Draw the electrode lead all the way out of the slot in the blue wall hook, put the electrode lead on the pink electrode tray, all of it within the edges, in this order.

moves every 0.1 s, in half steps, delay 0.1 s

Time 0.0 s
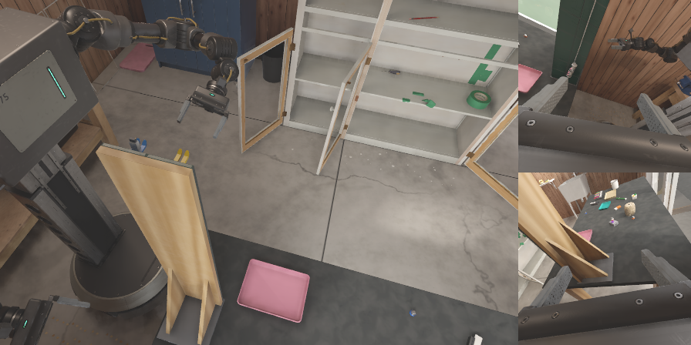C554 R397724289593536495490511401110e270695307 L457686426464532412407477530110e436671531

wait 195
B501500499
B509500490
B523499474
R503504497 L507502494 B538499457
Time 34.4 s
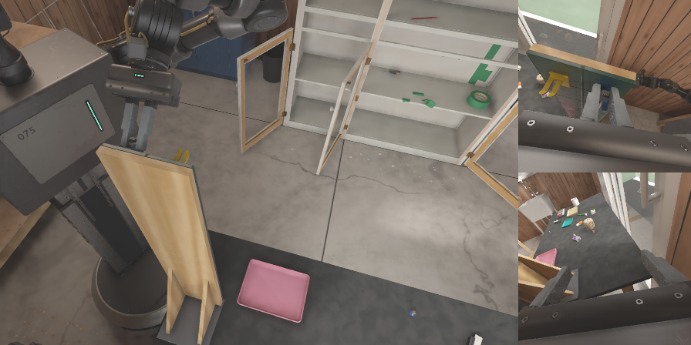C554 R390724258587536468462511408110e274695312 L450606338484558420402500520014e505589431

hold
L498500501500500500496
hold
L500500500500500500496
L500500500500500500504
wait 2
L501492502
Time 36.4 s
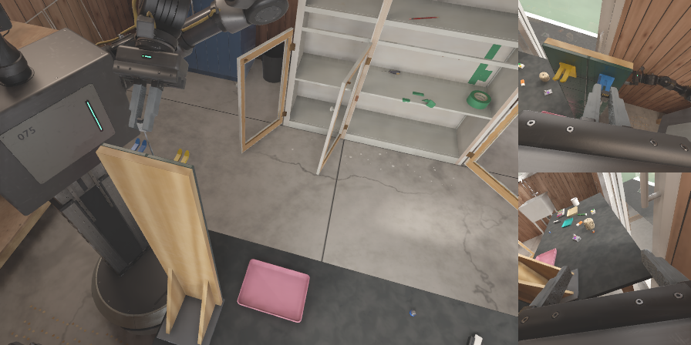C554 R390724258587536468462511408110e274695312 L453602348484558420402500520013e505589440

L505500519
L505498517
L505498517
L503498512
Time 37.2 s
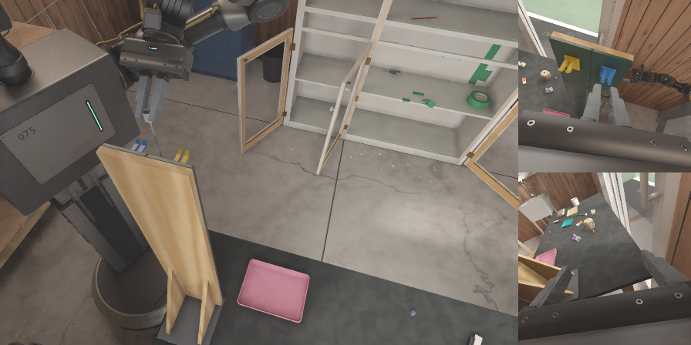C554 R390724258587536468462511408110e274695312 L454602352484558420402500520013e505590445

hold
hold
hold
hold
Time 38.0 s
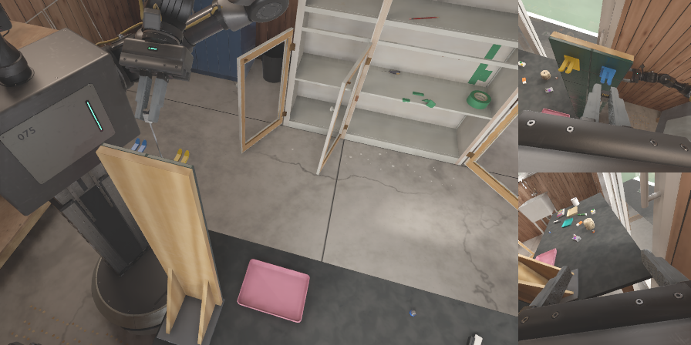C554 R390724258587536468462511408110e274695312 L454602352484558420402500520013e505590445

L524504496500504500500
L536504495498504501500
L546506494498504501500
L550506493500504500500
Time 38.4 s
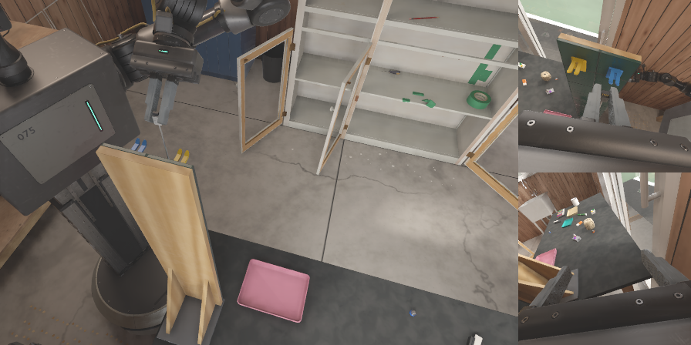C554 R390724258587536468462511408110e274695312 L462603350481557420403500523013e508595447

L552508492500504500500
L552508492500504500500
L556508491500504500500
L565508489500504500500
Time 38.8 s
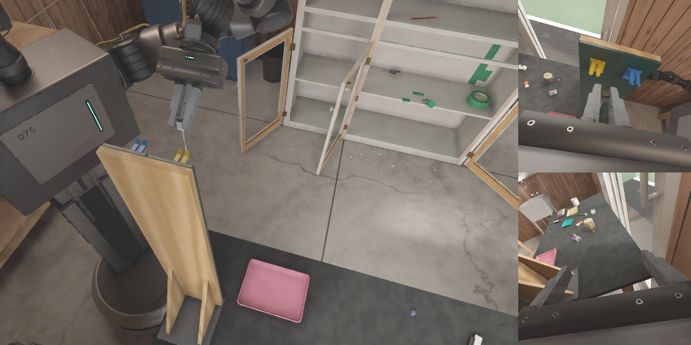C554 R390724258587536468462511408110e274695312 L473605349478557421404500526013e509600449

L577510488500504500500
L590512486500504500500e505518509
L597514484
L601514483499504498500
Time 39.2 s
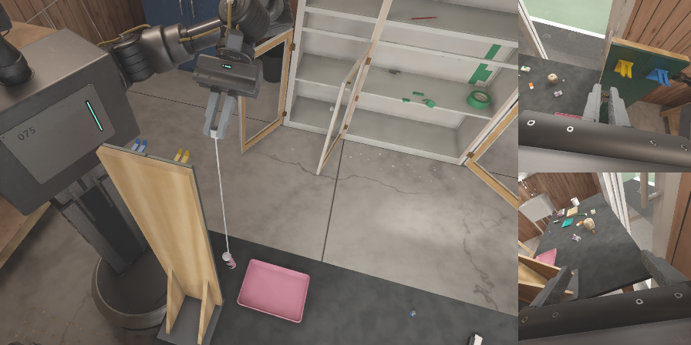C554 R390724258587536468462511408110e274695311 L491607346476557422404499529013e511604450

L603514483
L605514482500504500500
L605514482
L599514484500504500500e494476477
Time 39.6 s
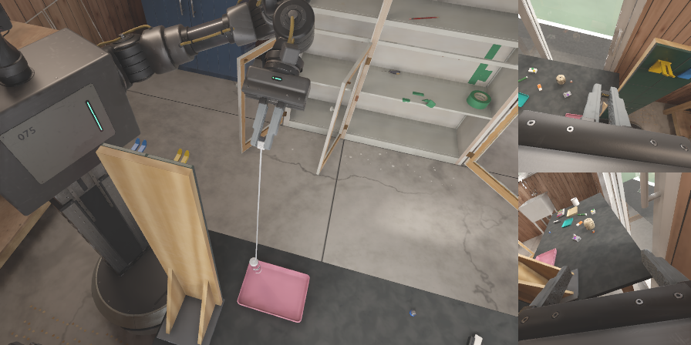C554 R390724258587536468462511408110e274695311 L512611342473557423405499532013e511605446

L591512486499504498500e490468472
L581508487e490468463
L571508487499502498500
L558508486500504500500
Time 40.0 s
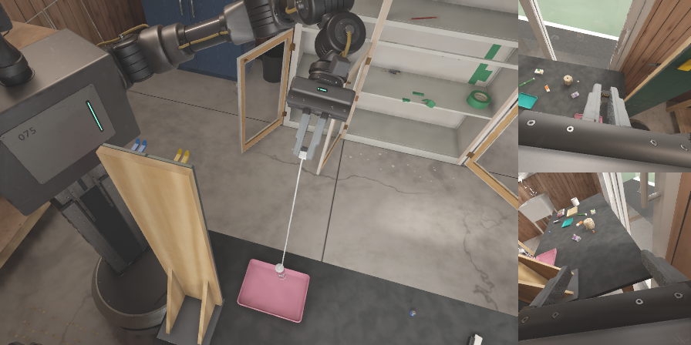C554 R390724258587536468462511408110e274695311 L528613340471557423406500535013e509598439

L555508487500504500500e484466446
L553508490500504500500e481462443
L550506493500504500500
L544504492500504500500
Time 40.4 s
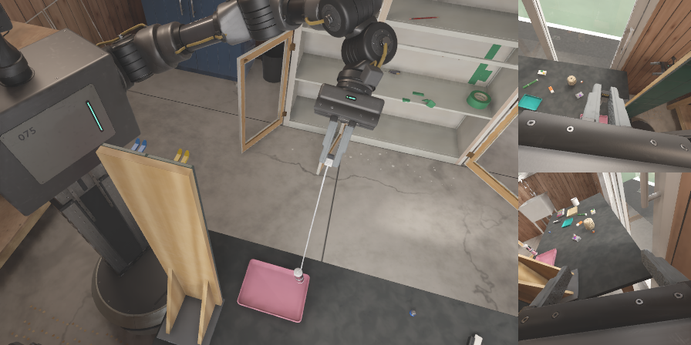C554 R390724258587536468462511408110e274695312 L538614338468557424408499538013e506592427

L537504492
L529502494499504498500
L520502497
hold
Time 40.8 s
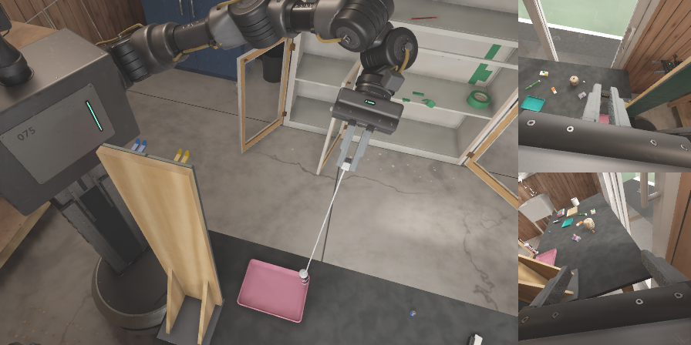C554 R390724258587536468462511408110e274695312 L543615337467557425408500540013e503590417

L502500501500500500500
hold
hold
hold
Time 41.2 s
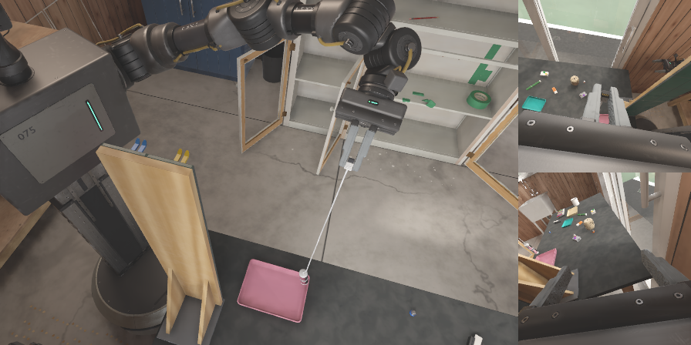C554 R390724258587536468462511408110e274695312 L544615337467557425408500540013e503590417

hold
L475522513501500502500
L447544527e540544611
L430554541500502500500
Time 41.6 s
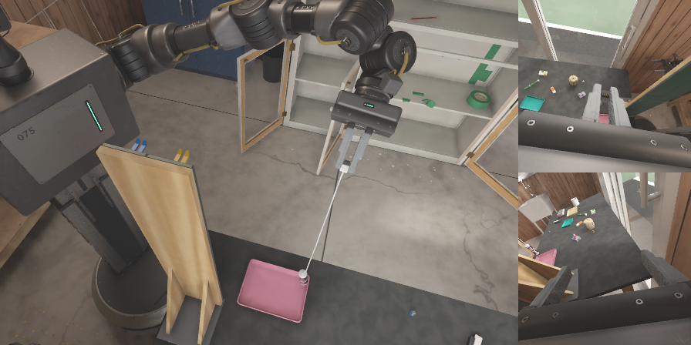C554 R389724257587536468462511408110e274695311 L539619338467557425408499540013e506594426

L430550548
L431552545
L431556537
L437562527500500500500
